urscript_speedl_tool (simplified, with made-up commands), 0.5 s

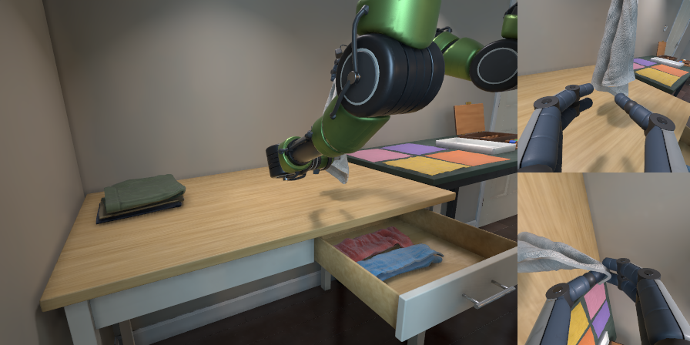R 264 -33 1011, -36 52 78, -14 -85 50, 0, tips 0 -5 142, 12 7 144, -12 7 145. L 179 188 870, 27 14 95, 96 0 -28, 30, tips 0 24 145, 12 -23 147, -12 -23 147. Base. Camera 1184, -1 26 97, 100 5 0

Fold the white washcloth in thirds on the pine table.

right: speedl(in_tool([0.013, 0.000, 0.001, -0.04, -0.32, 0.19]), a=5)
right: rq_move(255)
right: set_thumb([0.000, 0.000, 0.000])
right: set_index([0.000, 0.000, 0.000])
right: set_middle([0.000, 0.000, 0.000])
left: speedl(in_tool([0.005, -0.002, 0.001, 0.15, 0.01, -0.02]), a=5)
left: rq_move(193)
left: set_thumb([0.000, 0.000, 0.000])
left: set_index([0.000, 0.000, 0.000])
left: set_middle([0.000, 0.000, 0.000])
set_base([0.000, 0.000, 0.000])
